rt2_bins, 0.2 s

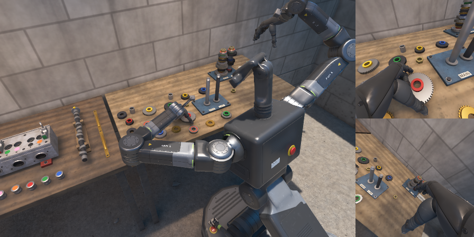R 370 -344 381, 0 0 -100, 100 0 0, 96, tips 15 -12 123, 21 106 124, 4 106 125, -13 107 122, -28 104 102. L 497 59 16, -9 -49 -86, -99 17 0, 72, tips 15 12 123, 15 -106 124, 6 -43 74, -10 -40 66, -21 -39 60. Base. Camera -253 606 842, 62 -40 -67, -58 -81 -5

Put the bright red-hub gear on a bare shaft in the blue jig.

0 128 128 128 128 128 128 0 128 128 128 128 128 128 128 128 128 128 128 128 128 128 128 128 128 126 128 128 128 64 128 128 128 128 128 128 128 128 128 128 128 128 128 128 128 128 128 128
